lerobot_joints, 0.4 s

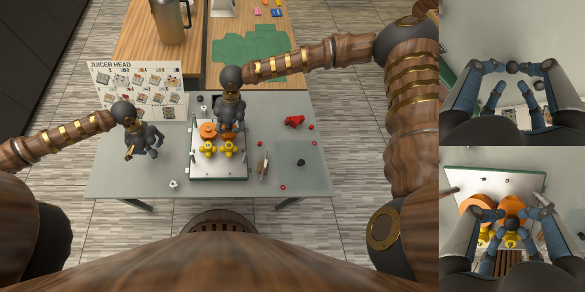R joints 27 86 -116 109 77 -67 -143, 565 -39 136, 0 0 -100, -66 -75 1, 44, tips 0 -32 179, 31 0 179, 0 32 179, -32 0 179. L joints 76 66 -118 120 54 -80 -3, 484 319 63, 1 0 -100, -55 84 0, 46, tips 0 33 179, 32 0 179, 0 -33 179, -32 0 179. Torso joints 463. Base. Head 0 64. Camera 99 2 886, 44 0 -90, 0 -100 0
{"right_j1.pos": 27.2, "right_j2.pos": 86.0, "right_j3.pos": -116.1, "right_j4.pos": 109.3, "right_j5.pos": 76.7, "right_j6.pos": -67.2, "right_j7.pos": -142.7, "right_grip.pos": 23, "right_thumb_x.pos": 0.0, "right_thumb_y.pos": -31.5, "right_thumb_z.pos": 178.6, "right_index_x.pos": 31.2, "right_index_y.pos": 0.0, "right_index_z.pos": 178.9, "right_middle_x.pos": 0.1, "right_middle_y.pos": 32.2, "right_middle_z.pos": 178.5, "right_ring_x.pos": -31.7, "right_ring_y.pos": 0.2, "right_ring_z.pos": 178.6, "left_j1.pos": 76.3, "left_j2.pos": 66.0, "left_j3.pos": -118.3, "left_j4.pos": 120.4, "left_j5.pos": 54.2, "left_j6.pos": -80.0, "left_j7.pos": -3.4, "left_grip.pos": 24, "left_thumb_x.pos": 0.0, "left_thumb_y.pos": 32.6, "left_thumb_z.pos": 178.8, "left_index_x.pos": 32.4, "left_index_y.pos": 0.0, "left_index_z.pos": 178.6, "left_middle_x.pos": 0.3, "left_middle_y.pos": -33.0, "left_middle_z.pos": 179.2, "left_ring_x.pos": -32.5, "left_ring_y.pos": 0.3, "left_ring_z.pos": 178.5, "t1.pos": 462.7, "forward.pos": 0.0, "left.pos": 0.0, "turn_left.pos": 0.0, "pan.pos": 0.1, "tilt.pos": 63.9}

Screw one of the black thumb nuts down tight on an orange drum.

{"right_j1.pos": 27.7, "right_j2.pos": 85.2, "right_j3.pos": -115.6, "right_j4.pos": 109.3, "right_j5.pos": 76.4, "right_j6.pos": -67.6, "right_j7.pos": -137.5, "right_grip.pos": 17, "right_thumb_x.pos": 0.0, "right_thumb_y.pos": -24.6, "right_thumb_z.pos": 178.7, "right_index_x.pos": 24.7, "right_index_y.pos": 0.0, "right_index_z.pos": 179.0, "right_middle_x.pos": 0.1, "right_middle_y.pos": 27.3, "right_middle_z.pos": 178.6, "right_ring_x.pos": -25.4, "right_ring_y.pos": 0.2, "right_ring_z.pos": 178.7, "left_j1.pos": 76.3, "left_j2.pos": 66.0, "left_j3.pos": -118.3, "left_j4.pos": 120.4, "left_j5.pos": 54.3, "left_j6.pos": -80.0, "left_j7.pos": -3.4, "left_grip.pos": 24, "left_thumb_x.pos": 0.0, "left_thumb_y.pos": 32.7, "left_thumb_z.pos": 178.8, "left_index_x.pos": 32.8, "left_index_y.pos": 0.0, "left_index_z.pos": 178.8, "left_middle_x.pos": 0.3, "left_middle_y.pos": -32.8, "left_middle_z.pos": 179.3, "left_ring_x.pos": -33.4, "left_ring_y.pos": 0.3, "left_ring_z.pos": 178.8, "t1.pos": 462.7, "forward.pos": 0.0, "left.pos": -0.1, "turn_left.pos": 0.0, "pan.pos": 0.1, "tilt.pos": 63.9}
